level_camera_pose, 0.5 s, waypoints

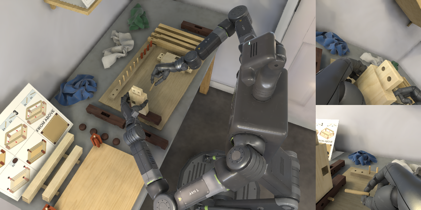R -50 1117 882, -50 74 -44, -84 -30 45, 0, tips 15 39 124, 16 58 125, 7 44 67, -10 41 60, -22 41 54. L -127 1065 749, 47 27 84, 87 0 -49, 74, tips 16 -3 125, 22 -92 125, 5 -92 125, -11 -92 122, -28 -90 109. Base. Camera 1223, -3 83 55, 100 3 0
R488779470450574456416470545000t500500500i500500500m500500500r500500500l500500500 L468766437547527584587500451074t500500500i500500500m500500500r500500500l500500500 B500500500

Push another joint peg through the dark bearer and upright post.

R490785468447570451419476553000t500504499i500496499l501500499 L468767437547528584587500451059t496466496i498518499m499510499r500505500
